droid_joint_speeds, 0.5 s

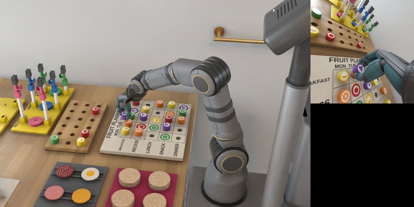R joints -13 10 -47 116 -3 20 16, 440 -245 94, 1 -1 -100, 71 -70 1, 23, tips 13 21 104, 20 56 106, 5 57 105. Torso joints 506. Base. Camera 119 970 984, 14 -82 -56, -99 -16 -1

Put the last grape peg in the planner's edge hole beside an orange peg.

[0.28, -0.67, 0.19, 0.66, -1.34, -0.04, 0.98, 0.90, 0.000, 0.000, 0.000, 0.000, 0.000, 0.000, 0.000, 0.000, 0.000, 0.000, 0.000, 0.000, 0.000]
